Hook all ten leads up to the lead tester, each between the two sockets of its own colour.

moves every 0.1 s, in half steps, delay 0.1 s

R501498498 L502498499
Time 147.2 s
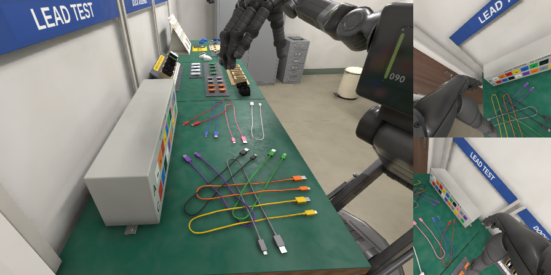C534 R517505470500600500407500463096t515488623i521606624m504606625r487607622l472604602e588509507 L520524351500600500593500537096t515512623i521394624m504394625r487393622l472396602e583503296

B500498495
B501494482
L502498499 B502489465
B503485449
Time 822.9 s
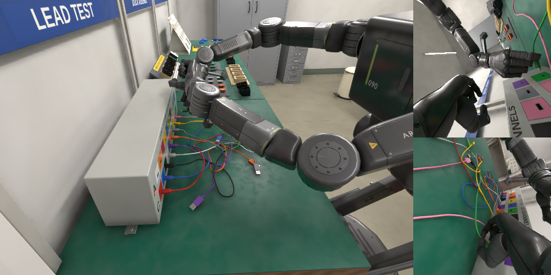C534 R479600442454588494513500401000t518540607i519552608m507545563r490544555l478542551e565536496 L472558425418507557446524419010t517471606i517435608m506457575r490460566l479461560e554567326

hold
R491500498
R484502501
R481504499
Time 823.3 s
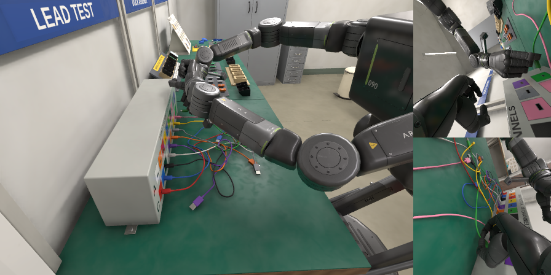C534 R479600442454588494513500401000t518540607i519552608m507545563r490544555l478542551e564537495 L472558426418507557446524419010t517471606i517435608m506457575r490460566l479461560e554567326

R484502501
R489500499
R491498498
R493496498
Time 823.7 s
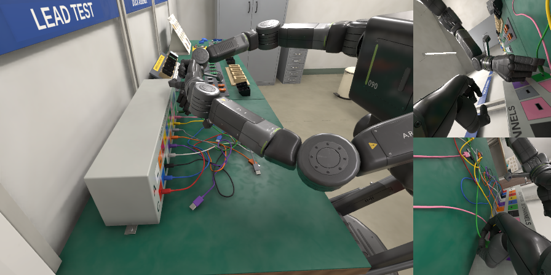C534 R475601442454588494513500401000t518540607i519552608m507545563r490544555l478542551e562538492 L472558425418507557446524419010t517471606i517435608m506457575r490460566l479461560e554567326

R496496499
R498496499
hold
Rt503519487i504481486r500500501
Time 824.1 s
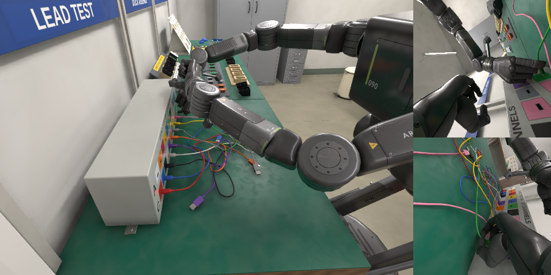C534 R474601442454588494513500401000t518540607i519552608m507545563r490544555l478542551e561538491 L472558425418507557446524419010t517471606i517435608m506457575r490460566l479461560e554567326

Rt503522484i505479483
Rt504524482i506477480
Rt505526479i507475477
Rt505529476i507473474
Rt506529474i508472472
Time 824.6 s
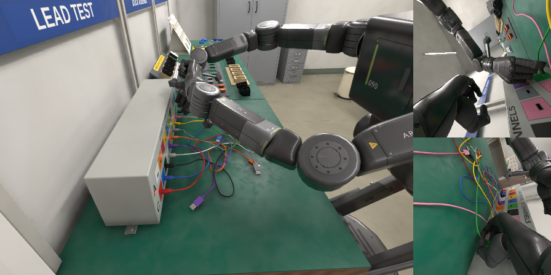C534 R474601442454588494513500401000t518540606i519552608m507545563r490544556l478542551e561538491 L472558425418507557446524419010t517471606i517435608m506457575r490460566l479461560e554567326

R498498499t506529474
hold
Rt505526478i507474476r500500499
Rt505528475i507472473
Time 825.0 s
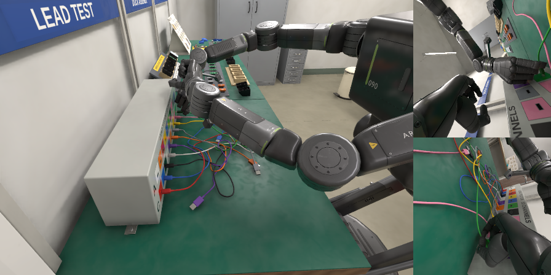C534 R473601442454588494513500401000t518542606i519552608m507545563r490544556l478542551e561539491 L472558425418507557446524419010t517471606i517435608m506457575r490460566l479461560e554567326

R499496498
hold
hold
R499496496
R497496497
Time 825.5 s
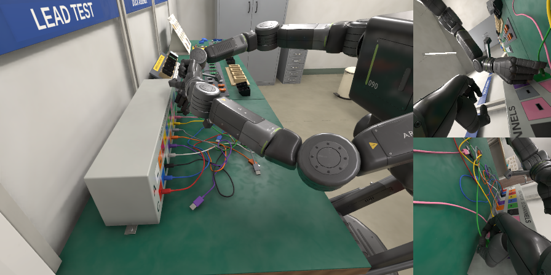C534 R473601442454588494513500401000t518542606i519552608m507545563r490543556l478542551e561539491 L472558425418507557446524419010t517471606i517435608m506457575r490460566l479461560e554567326

hold
hold
hold
R498496499500502506500
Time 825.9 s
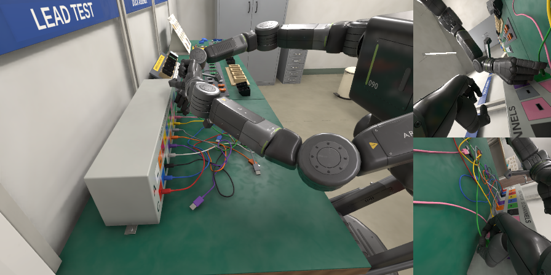C534 R473601442454588494513500401000t518542606i519552608m507545563r490543556l478542551e560539490 L472558425418507557446524419010t517471606i517435608m506457575r490460566l479461560e554567326

R495494497500504513500
R493494498499508517500
R493492496499510517500e510494514
R491492497500510515500
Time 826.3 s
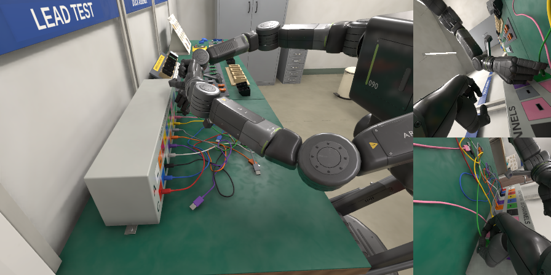C534 R473601442448585495511500401000t518542606i519552608m507545563r490543556l478542551e562539493 L472558426418507557446524419010t517471606i517435608m506457575r490460566l479461560e554567326

R489490497503510511500
R489490499502508508500i507472473
R492492500
hold
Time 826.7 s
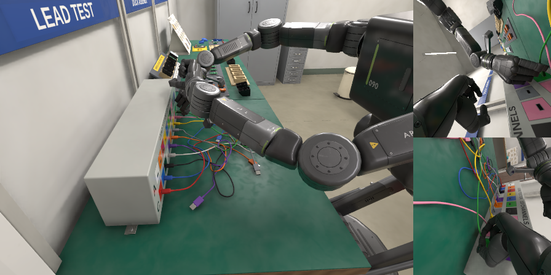C534 R472600441442581499505502400000t518542606i519552608m507545563r490543556l478542551e564537494 L472558425418507557446524419010t517471606i517435608m506457575r490460566l479461560e554567326

hold
hold
R491492498503500503500
R487492500504500505500
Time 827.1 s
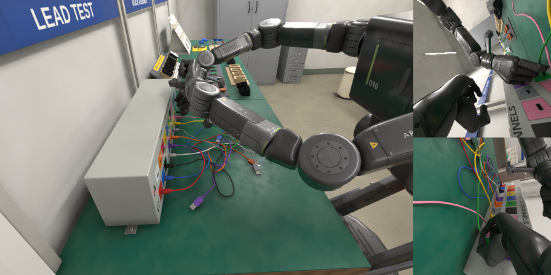C534 R472600441442581499504502400000t518542606i519552608m507545563r490543556l478542551e564537495 L472558425418507557446524419010t517471606i517435608m506457575r490460566l479461560e554567326

R487492498
R485492498501502504500
R485492498
R485490500
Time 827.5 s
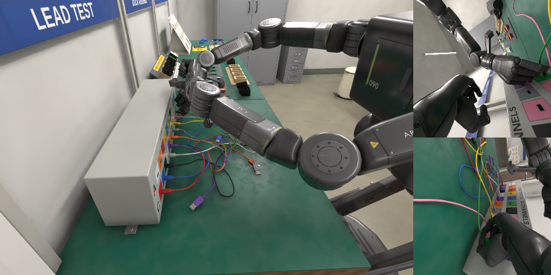C534 R471600442441580500504504400000t518542605i519552608m507545563r490543556l478542551e564537494 L472558426418507557446524419010t517471606i517435608m506457575r490460566l479461560e554567326

R485490498
hold
R486492496
hold
hold
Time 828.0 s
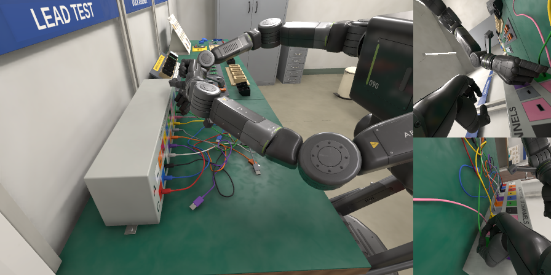C534 R471600442440580500504504400000t518542605i519552608m507545563r490543556l478542551e564537494 L472558426418507557446524419010t517471606i517435608m506457575r490460566l479461560e554567326

R495494497t504524479i506474477m500500501r500499501 L507500489496492495500t500502500i500499499
R503496497t502512490i503486489m500499505r500498504l501498502 L517502480493486490500
R505496496t500496500i500503498m499501507r500498507l501498505 L527502471490480486500
Rt499490502i498510500m499499509r500498508l501498507 L532502469490478486500
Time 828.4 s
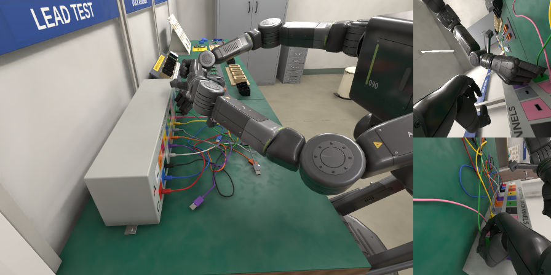C534 R471600442440580500504504400000t518542606i519552608m507545563r490543556l478541551e564537495 L473558425416509554449524417011t517471606i517434608m506457575r490460566l479461560e553565321

Rt499490502i498511501l500499506 L537500470491478484500
R504496499t498491501i498509501m500499504r500499503 L536502466490476482500
R506494500i500503500r500500502 L535506462488474481500
R511484501t500499500i500499500 L535510456485472479500
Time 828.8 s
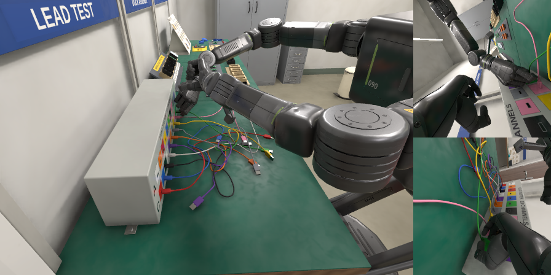C534 R471600441440580501504504400007t518531607i518563608m506543573r490540565l479539559e565537495 L479559418411523539466523409012t517472606i517434607m506457575r490460566l479461560e549539308

R513468500t500502500 L537508455485470479500
R516454504499498504500 L537506455483468480500
R519442507496494507500 L539506455483468480500e523404527
R519422515495492512500e532478530 L539506457485468477500e521424521
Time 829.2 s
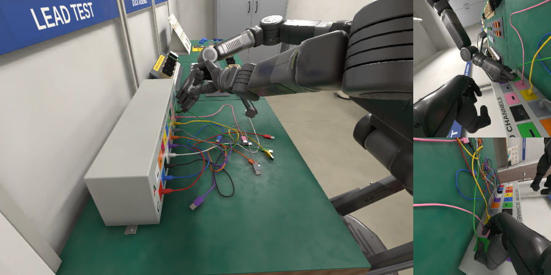C534 R473595442439579500504503400007t517531606i518562608m506543574r490540566l479539559e567534498 L486562409409538518488517402012t517472606i517434607m506457575r490460566l479461560e551511310

R513404521494492516500e534476529 L540508459485470477500e520440519
R497392526494492523500e530480524 L538506459487470479500e520446519
R478398530493492525500e517494514 L540510461490468480500e513464517
R453412531484494524500 L539510463494466481500e507482510
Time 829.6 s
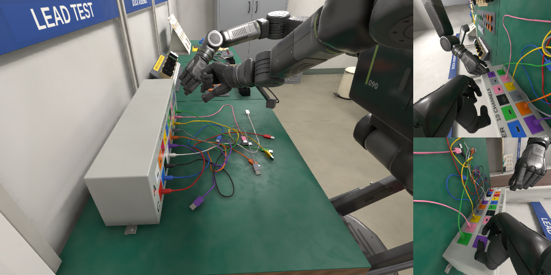C534 R475577446431572494509500400006t517531606i518562608m506543574r490540566l479539559e574530503 L494564400414551495511507401012t517472606i517434607m506457575r490460566l479461560e556498314

R433434529477498520500 L538510466499464484500e499500504
R427466522469500514500e460552466 L536512466502462487500e493518498
R429488515464500507500e450566452 L534512469505462488500e487530498
R437502513463500503500e447566443 L535514471507462489500e485532500
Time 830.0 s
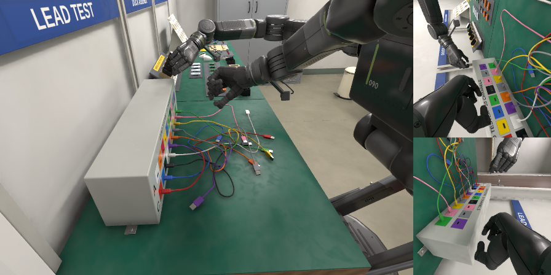C534 R463563451422560482513488402006t517531606i518562608m506543574r490540566l479539559e570534501 L501567392424560474535503406012t517472606i517434607m506457575r490460566l479461560e556497314

R447502510467500502500e450550440 L534512473508464491500e486522508
R460502506475502501500e458534446 L536512473508464491500e492512515
R476502503484502501500 L536512473508464491500
R490500501 L534512473508462491500
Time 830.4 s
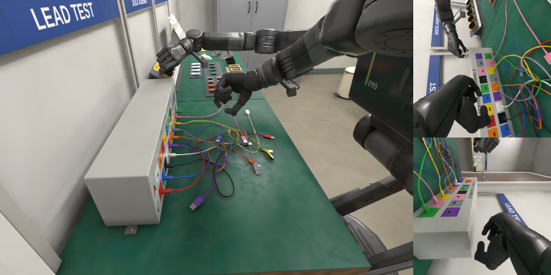C534 R452564453422554469513466407006t517531606i518562608m506543574r490540566l479539559e560545490 L508570386437567460557504418012t517472606i517434607m506457575r490460566l479461560e554502314

L534514473508462491500
R501496498501500502500 L534514473508462491500
L533514471508462491500
L533514471508462491500e495506512
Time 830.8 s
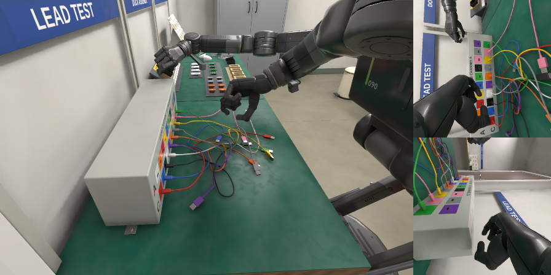C534 R450564454421552468513463408006t517531606i518562608m506543574r490540566l479539559e559546487 L515573381453573450577504436012t517472606i517434607m506457575r490460566l479461560e553504317

L533514471508462491500
L532514474508462491500
L530518476508462491500
L529524479508462493500e492518515
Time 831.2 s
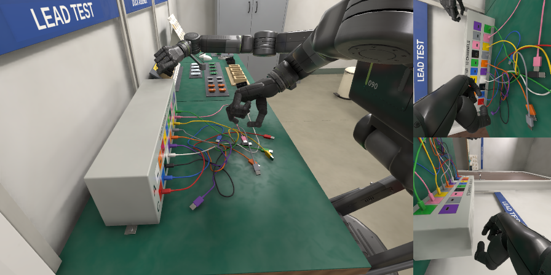C534 R450564453421552468513463408006t517531606i518562608m506543574r490540566l479539559e559546487 L522577375472578444591502458012t517472606i517434607m506457575r490460566l479461560e552506319

L527528479507462496500e493512519
L526532482506462498500e492518523
L524538484506462498500e489530520
L521536485504466499500e490534522
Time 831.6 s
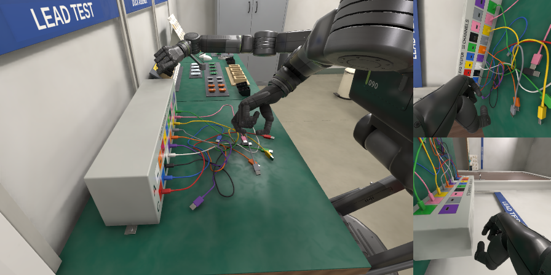C534 R450564453421552468513463408006t517531606i518562608m506543574r490540566l479539559e559546487 L528583371490582444599501483012t517472606i517434607m506457575r490460566l479461560e550509322

L517532487504470499500
L514524492502478499500
L511514495502484499500
L505506496
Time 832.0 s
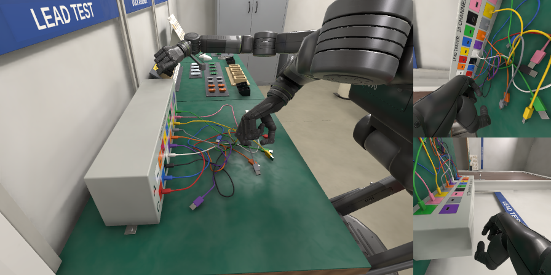C534 R450564453421552468513463408006t517531606i518562608m506543574r490540566l479539559e559546487 L532590369502583445600500504012t517472606i517434607m506457575r490460566l479461560e549515325

hold
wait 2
R503498497
hold
L502510493504498501500
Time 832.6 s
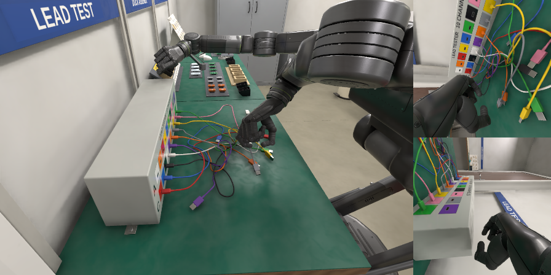C534 R450564453421552468513463408006t517531606i518562608m506543574r490540566l479539559e559546487 L532591369504584445600500508012t517472606i517434607m506457575r490460566l479461560e548516325

L504530486511496501500
L504546480515494502500
L504550480516492504500
L504542484513494502500
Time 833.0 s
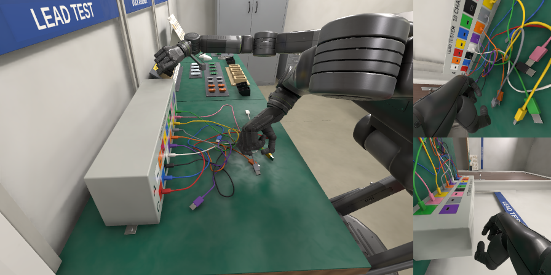C534 R450564453421552468513463408006t517531606i518562608m506543574r490540566l479539559e559546487 L533598367505587452599500511012t517472606i517434607m506457575r490460566l479461560e548520322

L503530489
L502520493504498501500e500508494
L503518497
L502516499
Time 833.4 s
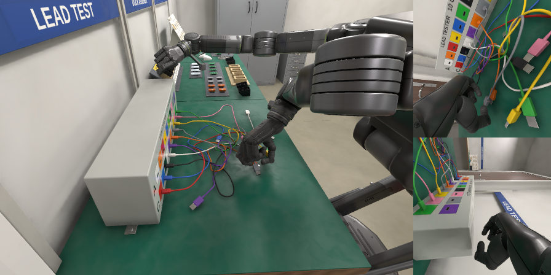C534 R450564454421552468513463408006t517531606i518562608m506543574r490540566l479539559e559546487 L533604365506590456599500513012t517472606i517434607m506457575r490460566l479461560e547524319

L502518499
L499510498
L501504498
hold
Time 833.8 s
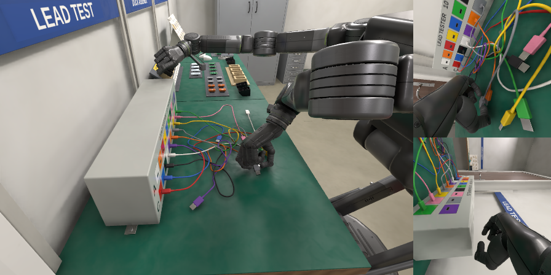C534 R450564453421552468513463408006t517531606i518562608m506543574r490540566l479539559e559546487 L533607365506590456599500513012t517472606i517434607m506457575r490460566l479461560e547526319

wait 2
Lt500496500i500504500
Lt500495500
Li500505500
Li500505500
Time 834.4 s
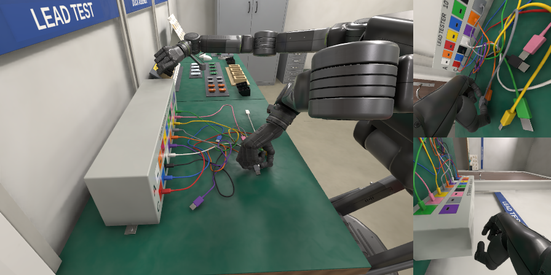C534 R450564453421552468513463408006t517531606i518562608m506543574r490540566l479539559e559546487 L533607365506590456599500513008t517470606i518436608m506457575r490460566l479461560e547526319

Li500505500
Lt500502499i500501499
Lt501497497i501504497m500500498r500500498l500499498
Lt501492496i501507496m500500497r500500497l501500497
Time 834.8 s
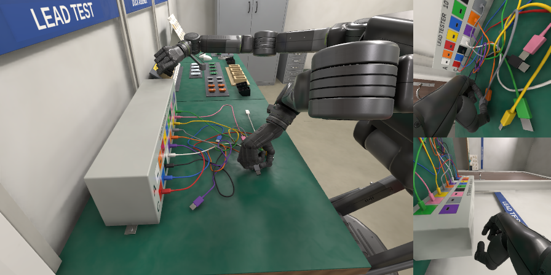C534 R450564453421552468513463408006t517531606i518562608m506543574r490540566l479539559e559546487 L533607365506590456599500513006t517469607i518440608m506457575r490460566l479461560e547526319

Lt501490496i502508496m500500497r500500497l501500497
Lt501490496i502510496m500500497r500500497l501500497
Lt501490495m500500497r500500497
Lt500489495i501511495m500500497r500500497l500500498
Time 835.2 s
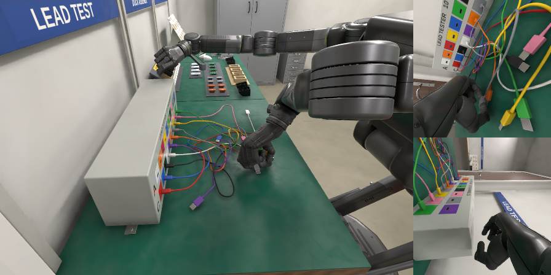C534 R450564453421552468513463408006t517531606i518562608m506543574r490540566l479539559e559546487 L533607365506590456599500513004t518467606i519440607m506457571r490460563l479461556e547526319

Lm500500497r500500497l500500498
hold
Lm500500497r500499497l500499498
hold
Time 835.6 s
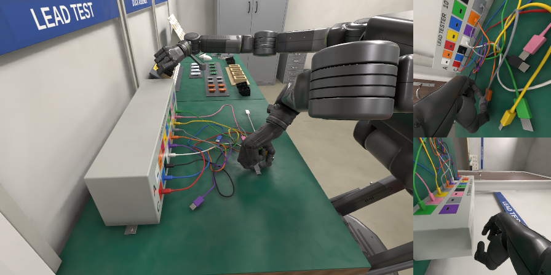C534 R450564453421552468513463408006t517531606i518562608m506543574r490540566l479539559e559546487 L533607365506590456599500513004t518467607i518441608m507457567r490460559l479461554e547526319

L502496499m500500497l500499498
L502488499
L501480498m500499498r500499499l500499499
L501470498
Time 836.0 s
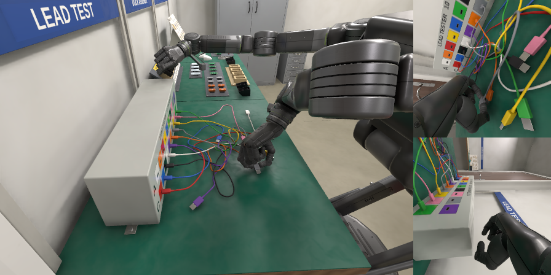C534 R450564453421552468513463408006t517531606i518562608m506543574r490540566l479539559e559546487 L533606365506590456599500513004t518467607i518441608m507457564r490459557l478459552e547526319

L501464498
L502460499m500499499r499499499l500499500
L502464499
L502478499
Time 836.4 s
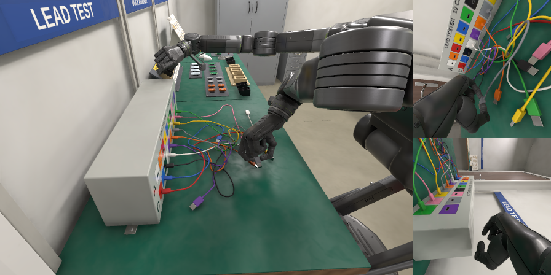C534 R450564453421552468513463408006t517531606i518562608m506543574r490540566l479539559e559546487 L533599365506590456599500513005t518467607i518441608m507455563r490458556l478458551e548522318

L501490498
hold
hold
hold
L496486499498510501500t501486492i503514492m500500501r500499500e502484501
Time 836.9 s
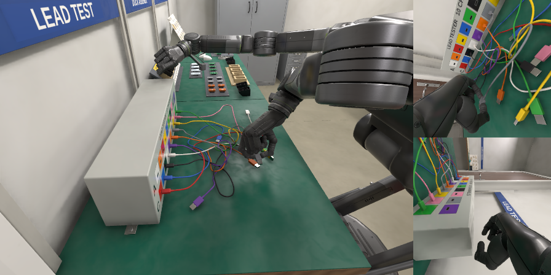C534 R450564453421552468513463408006t517531606i518562608m506543574r490540566l479539559e559546487 L533597365506590456599500513005t518467607i518441608m507455562r490458556l478458551e548521317

L488474502496520501500t503477485i505522484m500500502r500500501l501501501e505470496
L480460502496528501500t504470478i507527477m500500501
L478452503496534499500
L475448501494536500500t504469476i507528476r500499499l500500499
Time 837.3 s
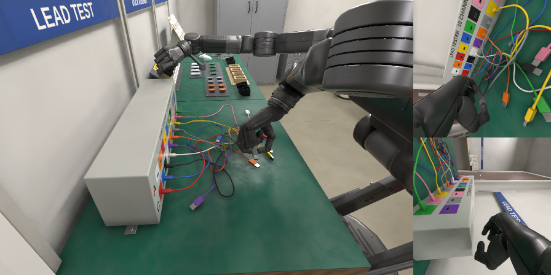C534 R450564453421552468513463408006t517531606i518562608m506543574r490540566l479539559e559546487 L529592365499589454600501499004t519467607i518441608m507455564r490458557l478459552e549516316

L473448502494538502500m500500499l500499499
L471456507494538502500i507529476
L470464511496538501500
L469476516496538501500e511480480
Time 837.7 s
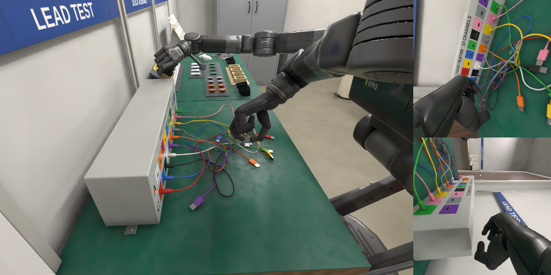C534 R450564453421552468513463408006t517531606i518562608m506543574r490540566l479539559e559546487 L523583367486586452596500473004t520466607i518440608m507455563r490457556l478458551e552509310

L468482518499538502500
L467486521499540502500
L467488521499538502500
L467488521499538502500
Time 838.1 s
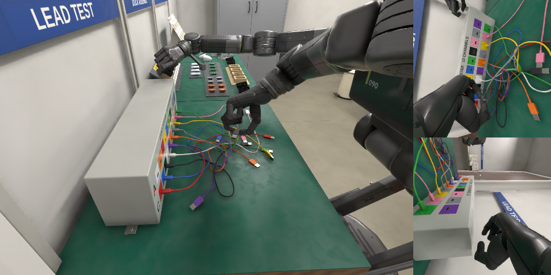C534 R450564453421552468513463408006t517531606i518562608m506543574r490540566l479539559e559546487 L516580371473585456586500448004t520466607i518440608m507455563r490457556l478458551e554506307

L467488523501538502500
L467488521501540502500
L467486521501540502500e507496483
L467488521499538502500e505498488
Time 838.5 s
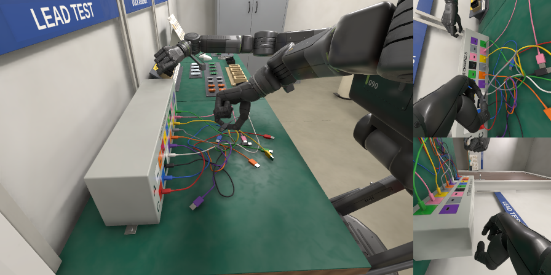C534 R450564453421552468513463408006t517531606i518562608m506543574r490540566l479539559e559546487 L508578376461585464569501427004t520466607i518440608m507455563r490457556l478458551e555507303

L468488524498538501500e501500498
L468490533498538501500e497506503
L468492545501538502500e493502519
L471500563501538502500
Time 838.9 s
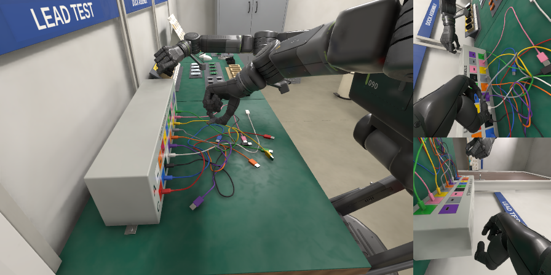C534 R450564453421552468513463408006t517531606i518562608m506543574r490540566l479539559e559546487 L501576382452584474548500412004t520466607i518440608m507455563r490457556l478458551e556506302

L471502578500538500500
L472504588500540500500
L473506590502538501500t501470476
L472508592502536501500
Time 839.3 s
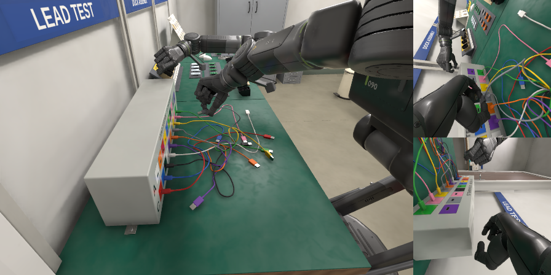C534 R450564454421552468513463408006t517531606i518562608m506543574r490540566l479539559e559546487 L494577399447584487523499403004t520466607i518440608m507455563r490457556l478458551e552508311

L473512596501530502500e482534585
L474518602501520502500
L477524603501510504500e485572594
L472528586501504504500e489590583
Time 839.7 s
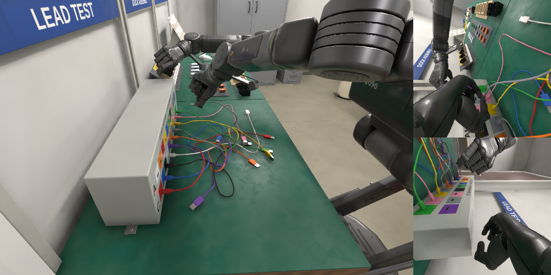C534 R450564453421552468513463408006t517531606i518562608m506543574r490540566l479539559e559546487 L488580419445584497505500400003t520466607i518440608m507455563r490457556l478458551e549514327

L462526560e496592570
L456518528e502580549
L462516507e504562534
L475506495
